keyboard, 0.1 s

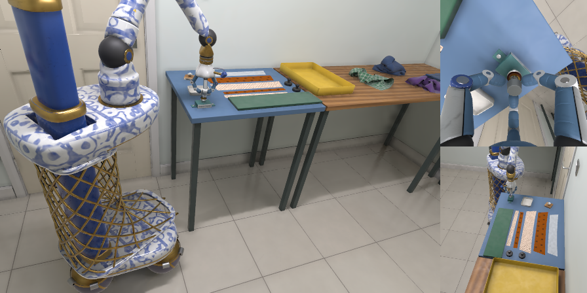R -23 545 1232, 0 100 0, -82 0 -57, 30, tips 0 -23 132, 20 11 132, -20 11 132. Base. Camera 1404, 5 56 83, 100 -10 0

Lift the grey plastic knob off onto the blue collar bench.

> x9
